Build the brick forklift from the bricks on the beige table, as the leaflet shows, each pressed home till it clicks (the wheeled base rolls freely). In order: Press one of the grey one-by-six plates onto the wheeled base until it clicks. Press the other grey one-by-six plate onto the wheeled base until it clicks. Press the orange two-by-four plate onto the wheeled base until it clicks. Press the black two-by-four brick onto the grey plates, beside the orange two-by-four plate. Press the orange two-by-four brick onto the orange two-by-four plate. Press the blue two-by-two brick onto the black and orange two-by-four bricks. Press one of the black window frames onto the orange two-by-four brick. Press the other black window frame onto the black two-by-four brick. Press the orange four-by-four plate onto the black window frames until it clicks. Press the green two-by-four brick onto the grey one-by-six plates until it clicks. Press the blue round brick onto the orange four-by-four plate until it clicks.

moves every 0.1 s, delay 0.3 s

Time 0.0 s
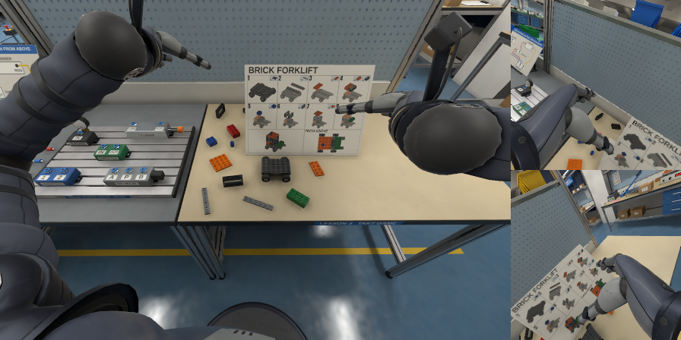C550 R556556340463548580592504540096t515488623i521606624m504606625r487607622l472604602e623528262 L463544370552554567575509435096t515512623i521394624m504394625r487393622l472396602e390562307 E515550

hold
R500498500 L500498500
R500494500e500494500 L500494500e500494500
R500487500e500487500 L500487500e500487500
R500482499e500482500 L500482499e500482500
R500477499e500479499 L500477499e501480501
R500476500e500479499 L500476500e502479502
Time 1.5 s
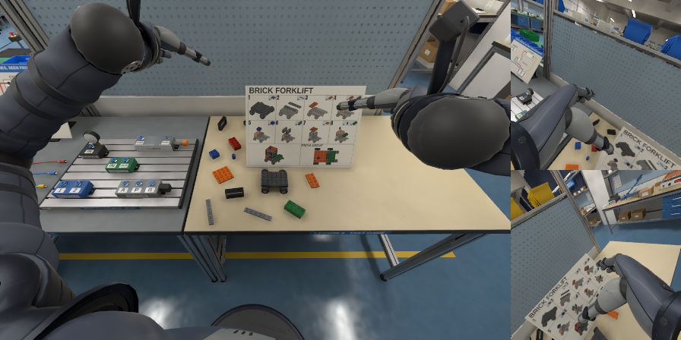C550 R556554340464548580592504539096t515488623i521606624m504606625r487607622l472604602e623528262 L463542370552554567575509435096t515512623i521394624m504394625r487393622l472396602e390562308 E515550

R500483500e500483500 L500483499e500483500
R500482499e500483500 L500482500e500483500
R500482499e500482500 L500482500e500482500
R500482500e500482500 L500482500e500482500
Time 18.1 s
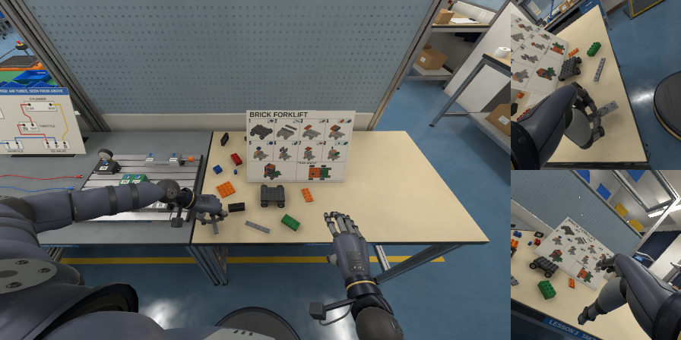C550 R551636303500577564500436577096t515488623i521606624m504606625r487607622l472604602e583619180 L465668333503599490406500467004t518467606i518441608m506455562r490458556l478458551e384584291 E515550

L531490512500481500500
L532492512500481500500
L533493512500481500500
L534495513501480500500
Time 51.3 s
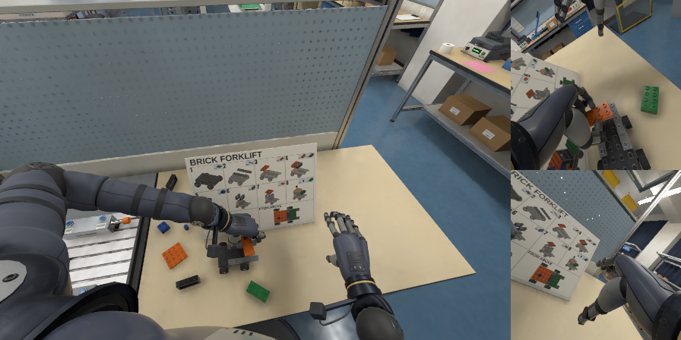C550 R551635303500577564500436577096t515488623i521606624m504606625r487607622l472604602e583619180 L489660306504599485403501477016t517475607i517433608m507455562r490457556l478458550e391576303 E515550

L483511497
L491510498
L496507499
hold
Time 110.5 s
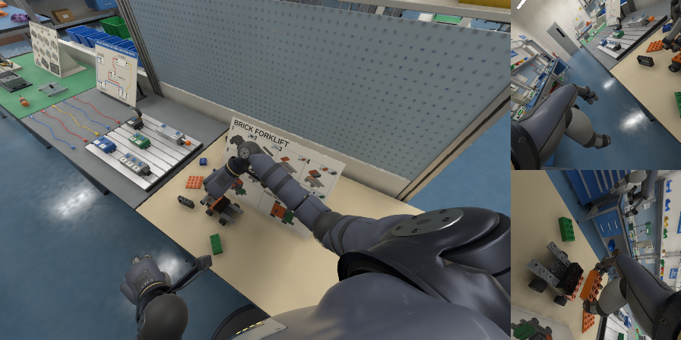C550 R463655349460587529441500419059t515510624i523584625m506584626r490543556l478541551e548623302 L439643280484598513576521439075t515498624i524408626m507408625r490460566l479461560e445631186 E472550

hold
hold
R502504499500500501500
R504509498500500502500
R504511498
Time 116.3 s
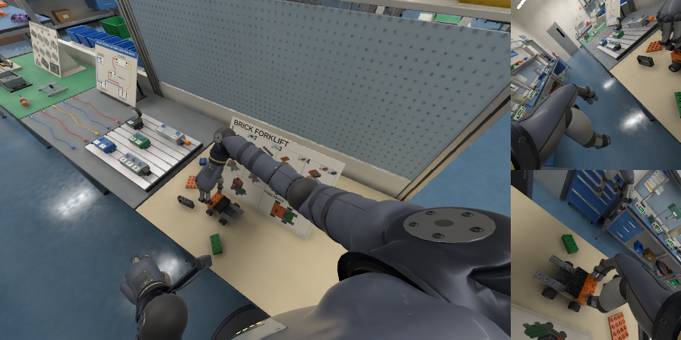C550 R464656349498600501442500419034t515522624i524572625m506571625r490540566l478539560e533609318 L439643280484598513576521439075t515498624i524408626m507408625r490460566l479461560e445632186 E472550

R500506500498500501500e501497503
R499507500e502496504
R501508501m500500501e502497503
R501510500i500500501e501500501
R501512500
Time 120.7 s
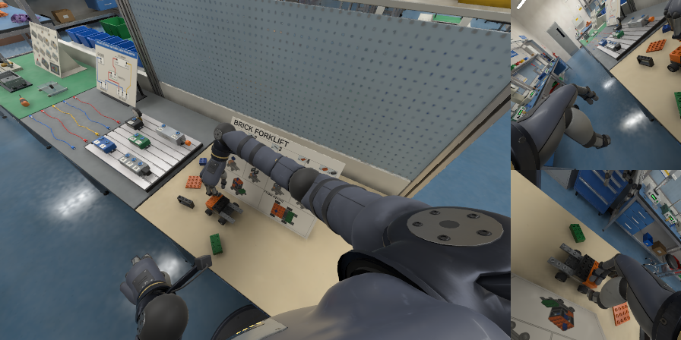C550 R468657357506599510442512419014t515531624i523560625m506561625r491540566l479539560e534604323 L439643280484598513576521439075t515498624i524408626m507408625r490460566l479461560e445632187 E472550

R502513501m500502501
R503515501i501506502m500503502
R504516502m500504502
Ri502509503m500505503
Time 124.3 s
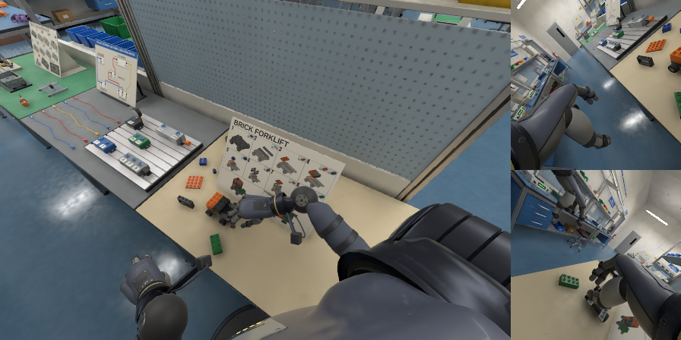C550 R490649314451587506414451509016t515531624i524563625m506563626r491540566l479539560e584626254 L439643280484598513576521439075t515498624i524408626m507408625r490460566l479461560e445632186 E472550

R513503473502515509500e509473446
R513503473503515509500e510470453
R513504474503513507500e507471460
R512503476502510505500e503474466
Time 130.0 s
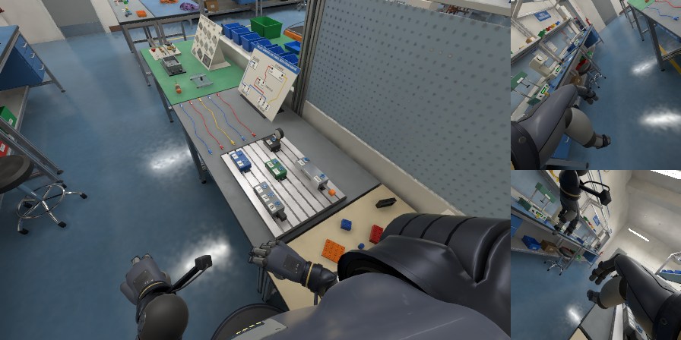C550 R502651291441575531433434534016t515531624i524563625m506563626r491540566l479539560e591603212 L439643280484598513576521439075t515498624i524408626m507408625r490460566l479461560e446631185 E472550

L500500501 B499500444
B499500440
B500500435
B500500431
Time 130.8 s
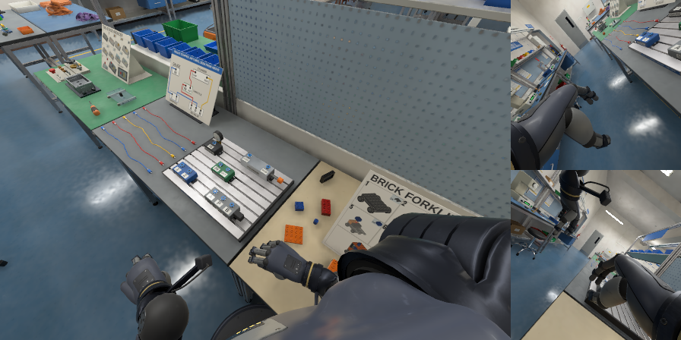C550 R502651291441575531433434534016t515531624i524563625m506563626r491540566l479539560e591603211 L439643280484598513576521439075t515498624i524408626m507408625r490460566l479461560e445632186 E472550

B499500418
B500500417
B500500416
B499500416
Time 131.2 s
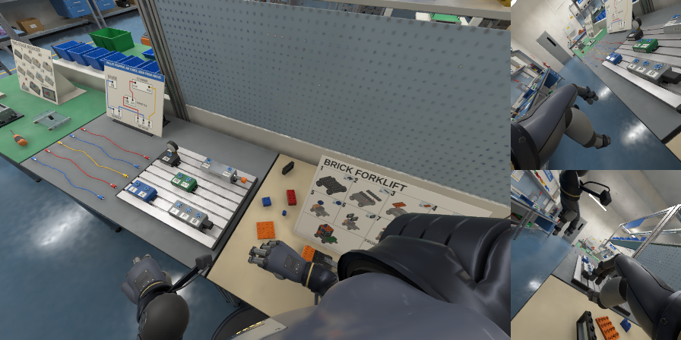C550 R502651291441575531433434534016t515531624i524563625m506563626r491540566l479539560e591603214 L439643280484598513576521439075t515498624i524408626m507408625r490460566l479461560e446632184 E472550

B499500417
B500500418
B500500420
B500500422
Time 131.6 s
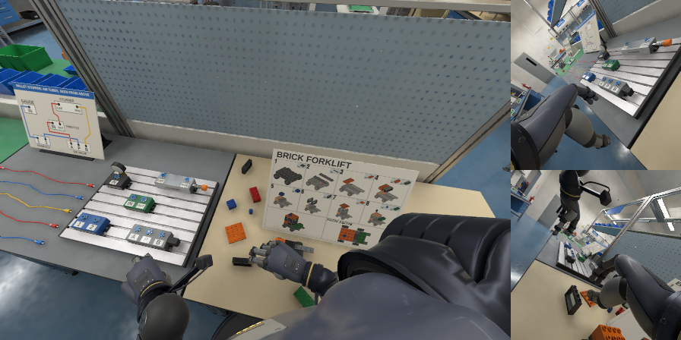C550 R502651291441575531433434534016t515531624i524563625m506563626r491540566l479539560e591603214 L439643280484598513576521439075t515498624i524408626m507408625r490460566l479461560e446632184 E472550

B500500425
B499500428
B499500432
B500500436
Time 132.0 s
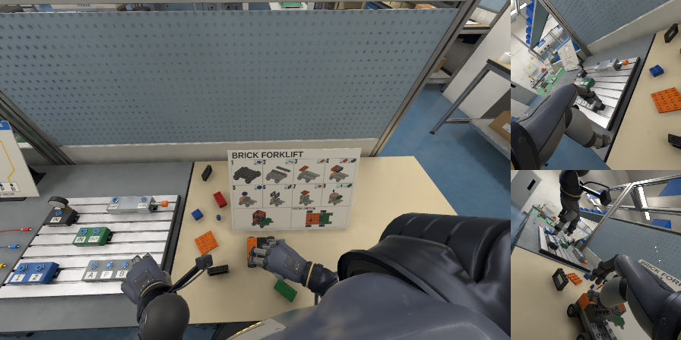C550 R502651291441575531433434534016t515531624i524563625m506563626r491540566l479539560e591603213 L439643280484598513576521439075t515498624i524408626m507408625r490460566l479461560e446632185 E472550

B500500441
B500500446
L499500500 B500500452
B500500457
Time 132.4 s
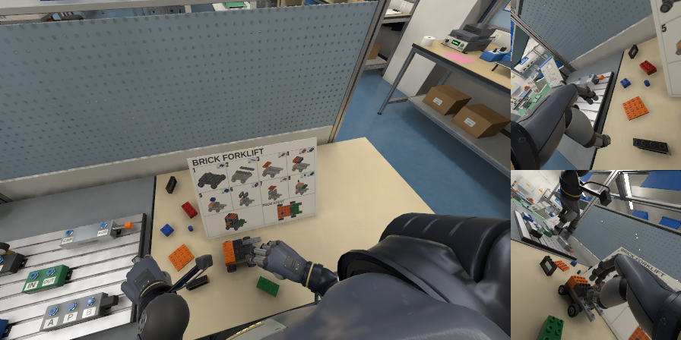C550 R502651291441575531433434534016t515531624i524563625m506563626r491540566l479539560e591603213 L439643280484598513576521439075t515498624i524408626m507408625r490460566l479461560e446632185 E472550

B499500463
B499500469
B500500476
B500500483
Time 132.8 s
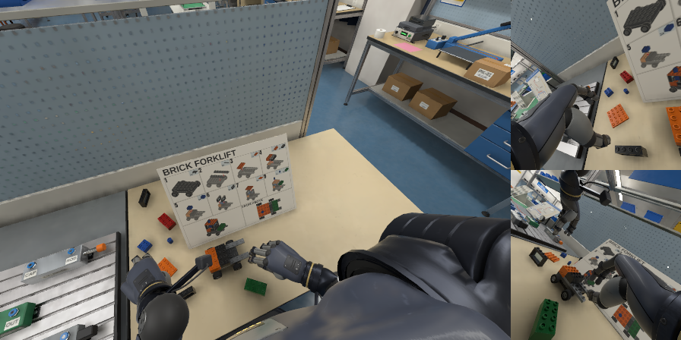C550 R502651291441575531433434534016t515531624i524563625m506563626r491540566l479539560e591603212 L439643280484598513576521439075t515498624i524408626m507408625r490460566l479461560e445632186 E472550

R499500501 L499500499 B500500490
B500500496
hold
hold
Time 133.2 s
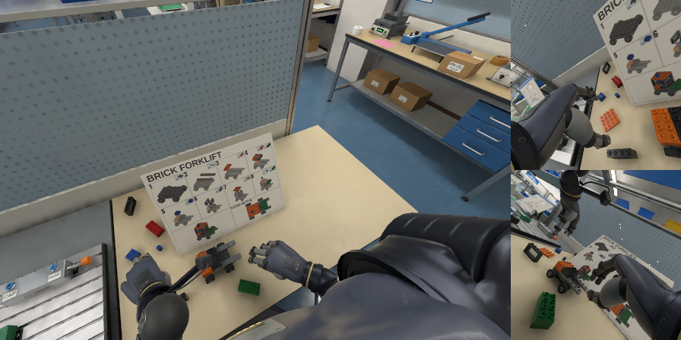C550 R502651291441575531433434534016t515531624i524563625m506563626r491540566l479539560e591603211 L439643280484598513576521439075t515498624i524408626m507408625r490460566l479461560e445632186 E472550

E508502
E530507
E562514
E595521
E620527
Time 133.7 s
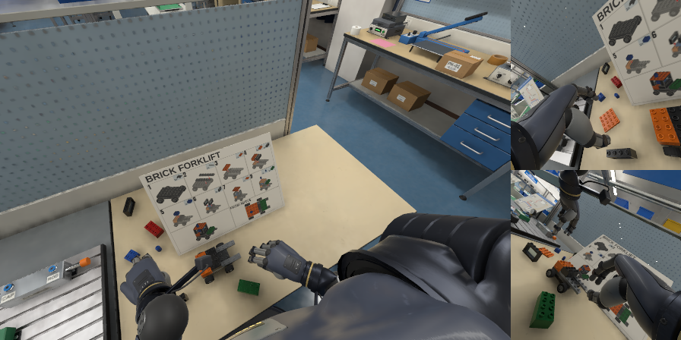C550 R503650291442575532434434535016t515531624i524563625m506563626r491540566l479539560e590603210 L440643281484598513575521438075t515498624i524408626m507408625r490460566l479461560e444631187 E473550

E631530
E628529
E610525
E580518
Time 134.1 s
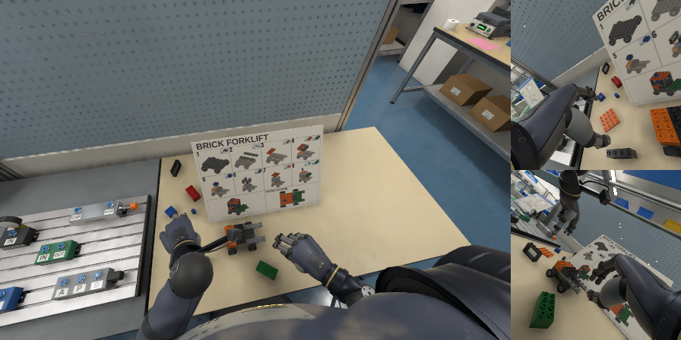C556 R527649286459575552453434558016t515531624i524563625m506563626r491540566l479539560e575601177 L465641302491598519544521413075t515498624i524408626m507408625r490460566l479461560e432630214 E497556

hold
hold
hold
hold
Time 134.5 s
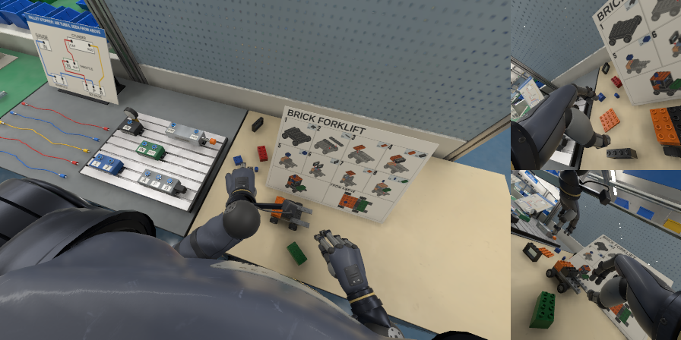C562 R549647270487575565484434573016t515531624i524563625m506563626r491540566l479539560e543599151 L500639312500598521501521402075t515498624i524408626m507408625r490460566l479461560e432628248 E523562

hold
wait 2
L499500508500501500500t500492500i500505500m500507500
L497500516499503500500t500487500i500511500m500512500
L496500521498509500500t500488500i500510500m500511500
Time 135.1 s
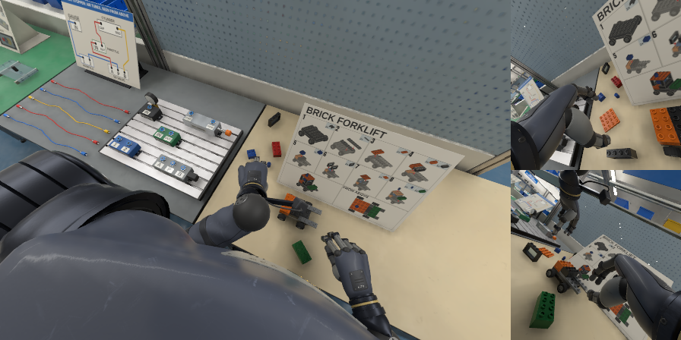C562 R551647269489575566487434574016t515531624i524563625m506563626r491540566l479539560e540599150 L504639312501598521497521402075t515498624i524408626m507408625r490460566l479461560e432627251 E525562

L495500522498514500500t500496500i500504500m500505500
L495499523498516500500t500498500i500504500m500503500
L495499523498517501500t500496500m500503500l500500499
L496500524498518501500t500499500m500501500l501500500
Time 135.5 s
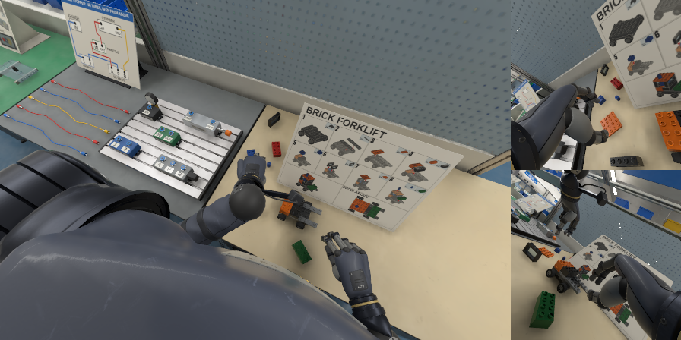C562 R551647269489575566487434574016t515531624i524563625m506563626r491540566l479539560e540599150 L502639321503598518485519403052t515486624i524418626m507420625r490460566l479461560e427627259 E525562

L496501524497518501500t501495500i500503500m500503500l500500499
L495502523497518501500t500501500i500501500m500499500l500500501
L495502523497518501500
L496503523497518501500e477478533
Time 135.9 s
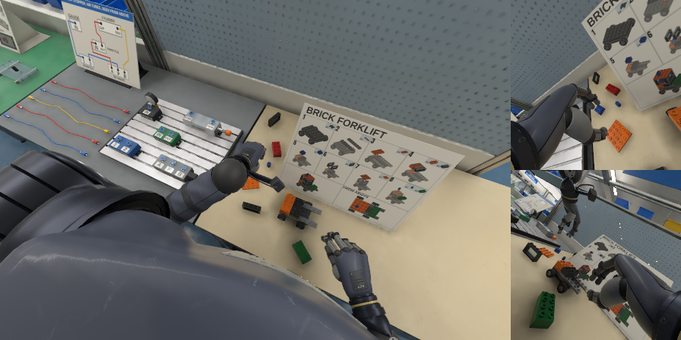C562 R551647269489575566487434574016t515531624i524563625m506563626r491540566l479539560e540599150 L501639330505599514462515409047t515484624i524421626m507422625r490460566l479461559e417622273 E525562

L497504523498517501500e480477531
L496506522498517501500l500500499e484478528
L496507521498518501500
L497509520498518502500
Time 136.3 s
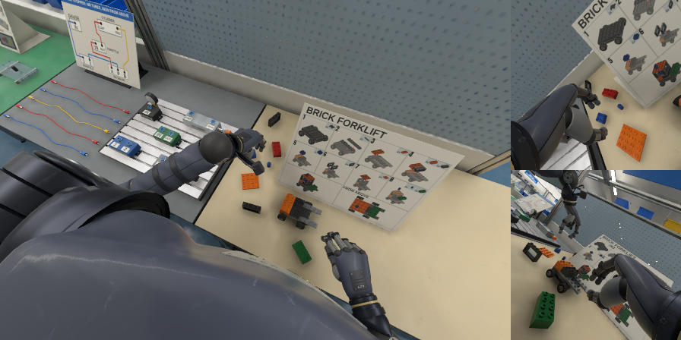C562 R551647269489575566487434574016t515531624i524563625m506563626r491540566l479539560e540599150 L499640340506599509438510422048t515485624i524422626m507422625r490460566l479461560e408613287 E525562

L497511519498517502500
L497514517498517502500
L497515515498518502500
L498517513499518502500
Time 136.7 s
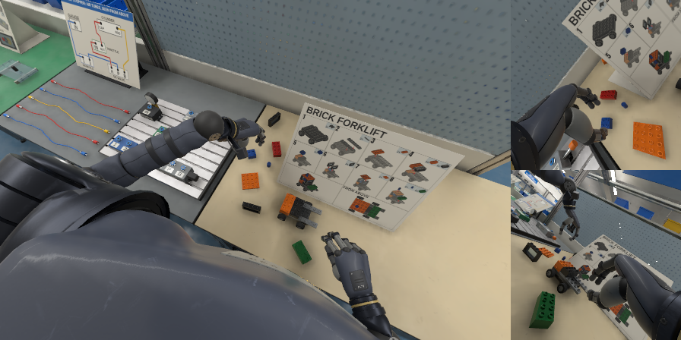C562 R551646269489575566487434574016t515531624i524563625m506563626r491540566l479539560e540599150 L497644349504600504419506441048t515485624i524422626m507421625r490460566l478461559e404604298 E525562

L499519510499517502500
L499520507499514502500
L499519505500511501500
L500518503500506501500
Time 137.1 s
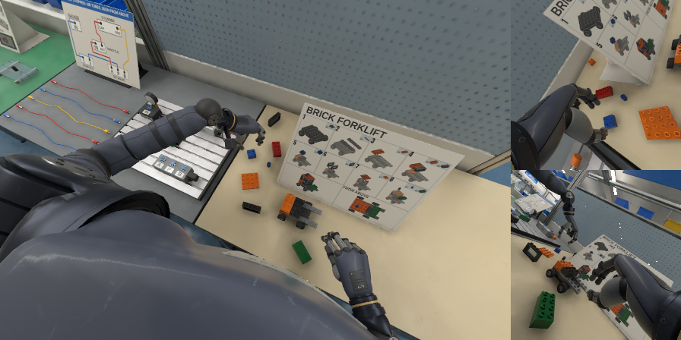C562 R551646269489575566487434574016t515531624i524563625m506563626r491540566l479539560e540599150 L496652355501600501405501468048t515485624i524422626m507421625r490460566l478461559e406601305 E525562

L501515501
L501508500
hold
hold
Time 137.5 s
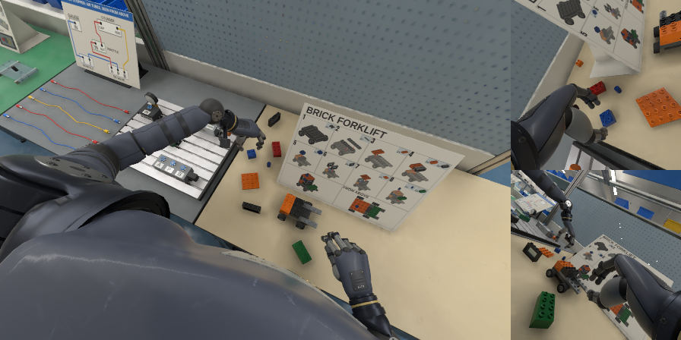C562 R551646269489575566487434574016t515531624i524563625m506563626r491540566l479539560e540599150 L496659357500600500403500478048t515485624i524422626m507421625r490460566l478461559e410602307 E525562

hold
hold
L501508501
L503516501t500496500i500505500m500504500
L503517501t500495500i500506500m500505500
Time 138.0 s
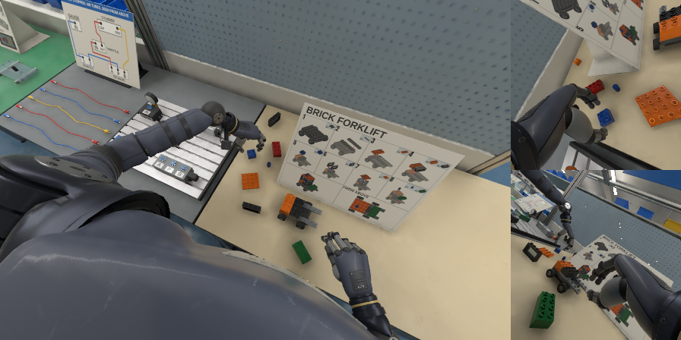C562 R551646269489575566487434574016t515531624i524563625m506563626r491540566l479539560e540599150 L496660357500600500403500477048t515485624i524422626m507421625r490460566l478461559e410602307 E525562

L502514501i500506500m500505500
L500508500t500496500i500507500m500505500
Lt500496500i500506500m500505500
Lt500496500i500507500m500505500
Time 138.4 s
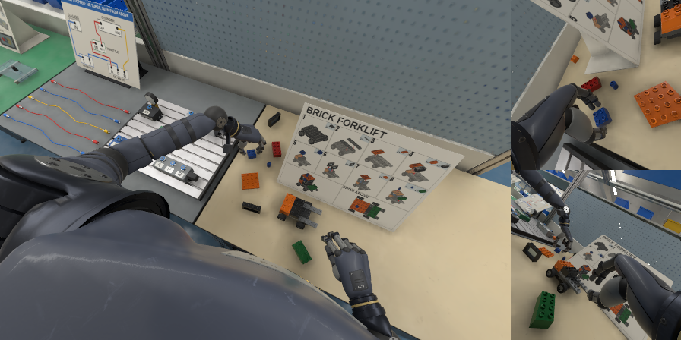C562 R551646269489575566487434574016t515531624i524563625m506563626r491540566l479539560e540599150 L497667358500600500403500477037t515480624i524429626m507427625r490460566l478461559e412605306 E525562

Lt500496500i500507500m500505500
Lt500501500i500502499m500505500
Lm500505500
Lt501494499i499505499m500501499
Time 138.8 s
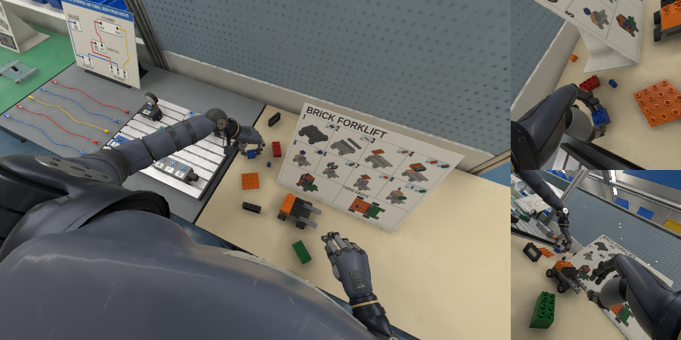C562 R551646269489575566487434574016t515531624i524563625m506563626r491540566l479539560e540599150 L497668358500600500403500477029t515478625i524435626m507433625r490460566l478461559e412605306 E525562

Lt501488498i499507499m500501499r500500498l501500499
Lt501484497i499508498m499503498r500500497l501500497
Lt501486497i499508498r500500497
Lr500500497l501500497
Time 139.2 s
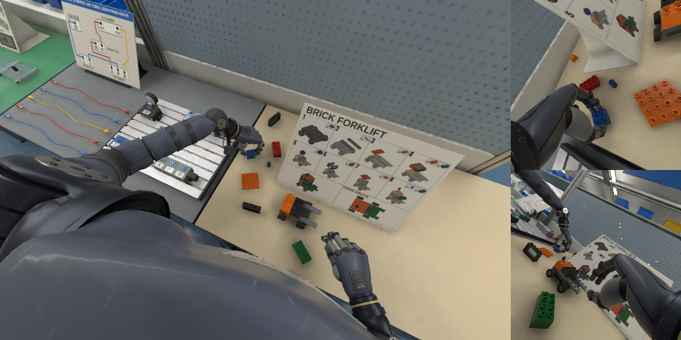C562 R551646269489575566487434574016t515531624i524563625m506563626r491540566l479539560e540599150 L497668357500600500403500477028t515478624i524436626m507434625r490460565l479461559e412605306 E525562

Lr500500497
L501500500i498509498r500500497l500500498
Lr500500497l500500498
L501500500
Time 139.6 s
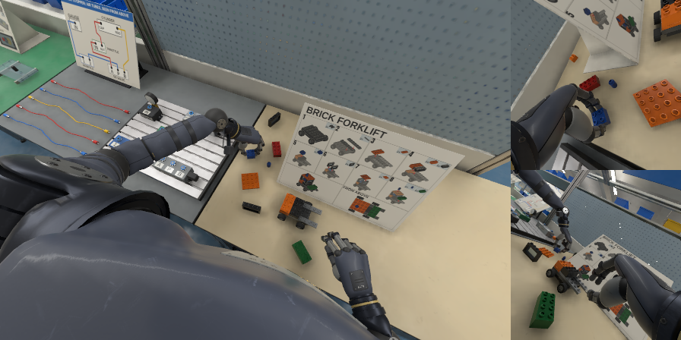C562 R551646269489575566487434574016t515531624i524563625m506563626r491540566l479539560e540599150 L497668357500600500403500477027t514477624i524436626m506434625r490460561l479461555e412605306 E525562

L501500500r500499498l500499498
hold
hold
L500491500t503487498i499509497r499499499l500499499
